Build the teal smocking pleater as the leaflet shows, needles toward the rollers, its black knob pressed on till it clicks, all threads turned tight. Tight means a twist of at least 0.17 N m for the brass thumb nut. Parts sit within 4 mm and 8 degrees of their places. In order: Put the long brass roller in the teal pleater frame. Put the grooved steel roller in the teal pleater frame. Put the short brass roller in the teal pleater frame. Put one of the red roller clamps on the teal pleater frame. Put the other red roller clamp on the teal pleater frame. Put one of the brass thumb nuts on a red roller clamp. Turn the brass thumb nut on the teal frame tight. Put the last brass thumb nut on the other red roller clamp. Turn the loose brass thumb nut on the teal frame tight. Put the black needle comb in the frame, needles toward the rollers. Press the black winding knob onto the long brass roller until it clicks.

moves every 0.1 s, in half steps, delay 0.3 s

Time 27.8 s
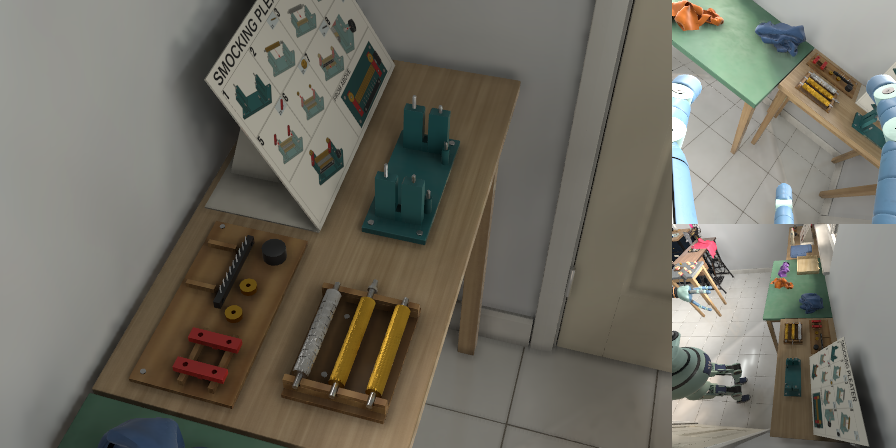C548 R610677384411546496501509600142t500418647i571541647m429541647e661584444

hold
B504501496
B514502486
B527503473
B540504461
B551505451
B558505443
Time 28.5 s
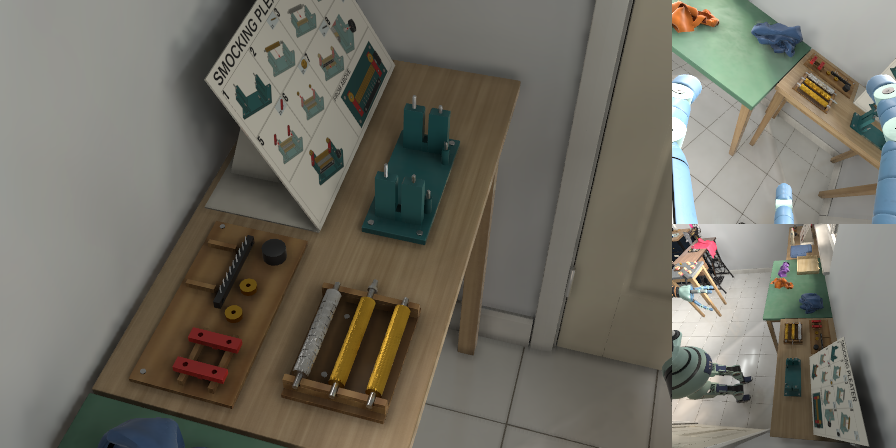C548 R606677385411546498503510599142t500418647i571541647m429541647e658584444

B562505439
B562505439
B558505443
B552504448
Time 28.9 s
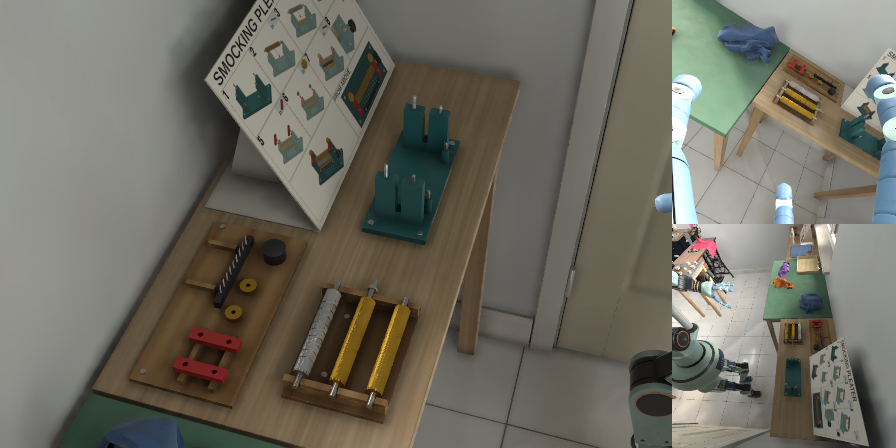C548 R572677392412546512518509598142t500418647i571541647m429541647e636584442

B542503458
B530503469
B516502483
hold
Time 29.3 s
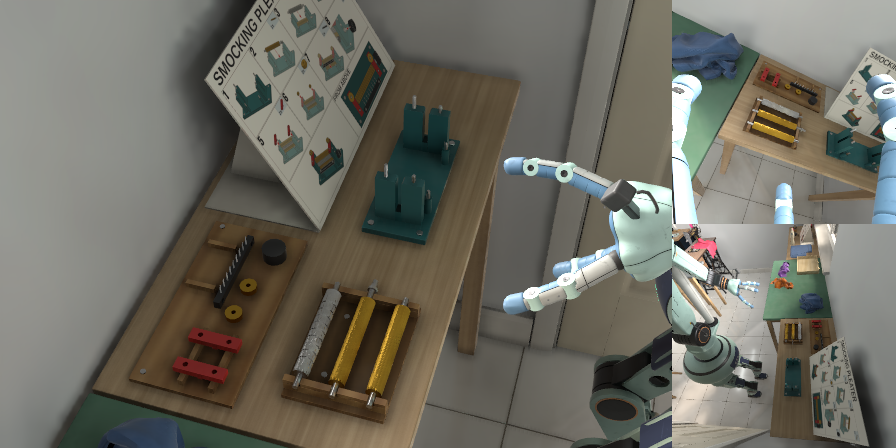C548 R538677406415546526534509593142t500418647i571541647m429541647e609584445

hold
hold
hold
hold
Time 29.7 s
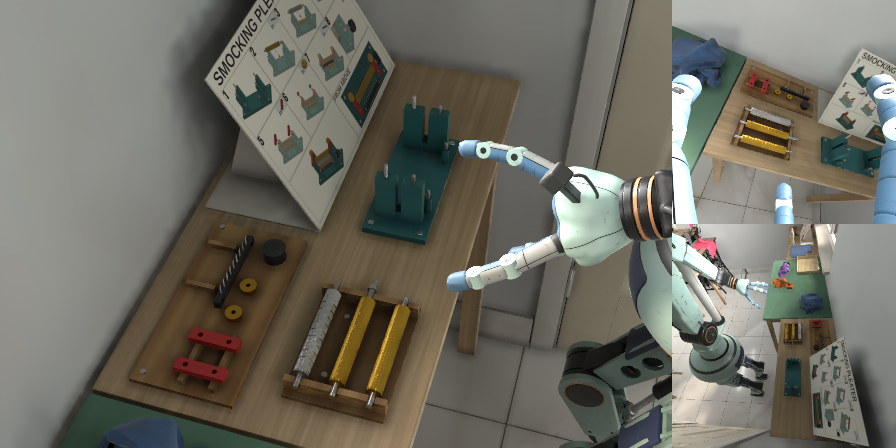C548 R530677410417546530539509592142t500418647i571541647m429541647e600584447

hold
hold
R496498506490510501500t500504500i496498500m504498500
R491496515480520503500t500512500i490494500m510494500
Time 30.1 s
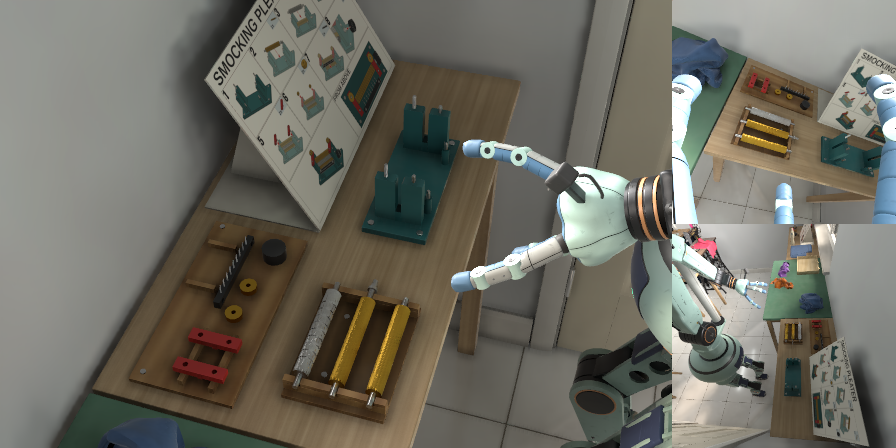C548 R530677410417546530538509592142t500418647i571541647m429541647e600584447

R488496523472530504500i490494500m510494500
R486496527464536506500t500510499i491495499m509495499
R486496529462540507500t500506500i491495500m509495500
R486496527462542509500t500505500i490495500m510495500
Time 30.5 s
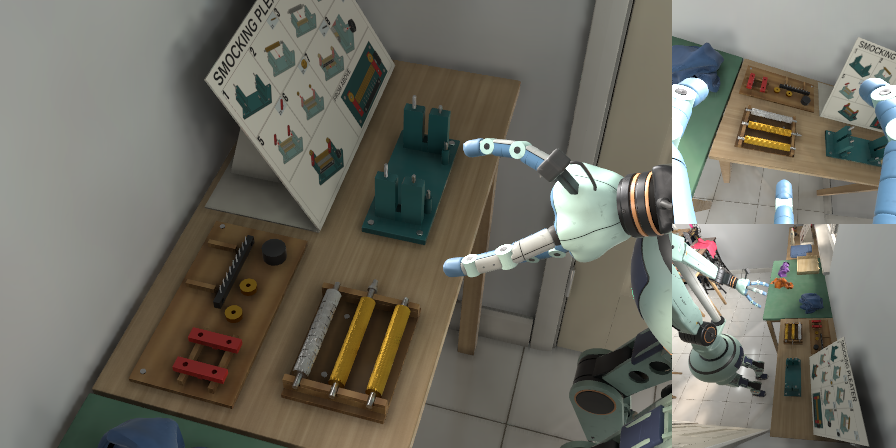C548 R529677413419548534547519586131t500426647i564537647m436537647e600584447

R488496525462542509500t500505500i490494500m510494500
R490496525462542509500t500507500i490494500m510494500
R490496525465542510500t500508500i490494500m510494500
R490498523467542510500t500508500i490494500m510494500
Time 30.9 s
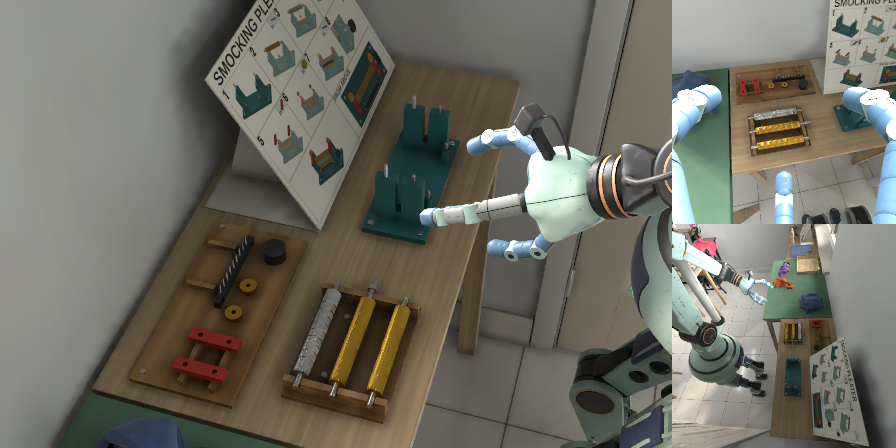C548 R526676419428555542568543560108t500435647i552530647m448530647e600584450

R489498521467544510500t500508500i490494500m510494500
R489498519465544512500t500509500i490494500m510494500
R489498517467544512500t500509500i489494500m511494500
R491500517469544512500t500511500i489494500m511494500
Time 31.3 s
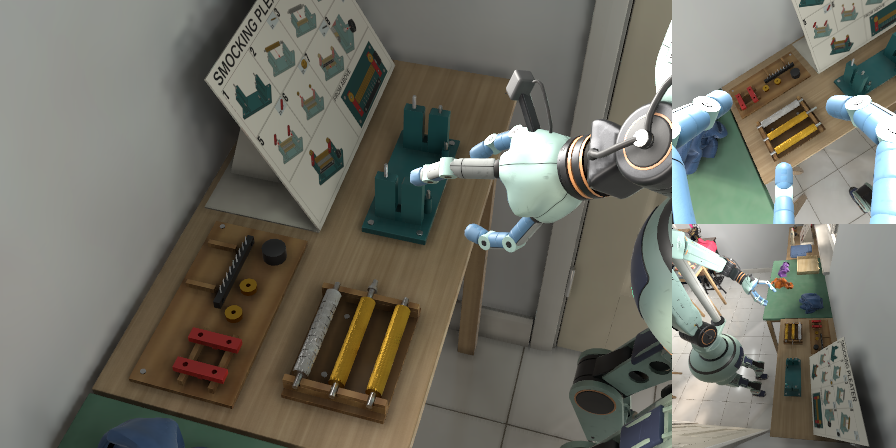C548 R524676424438562547577560522083t500445647i540523647m460523647e600583452

R491500515469544514500t500512500i495497500m505497500
R489500515469544514500t500512500i496498500m504498500
R489500513469544512500t500509500i499499500m501499500
R491500513471546512500t500506498i489494496m511494496
